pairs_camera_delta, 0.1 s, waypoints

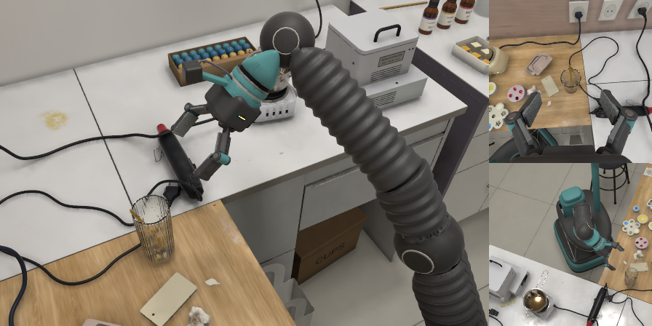R -90 -13 737, -65 70 30, -42 -66 63, 96. Camera 1499, 1 -70 -71

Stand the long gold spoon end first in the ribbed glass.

done
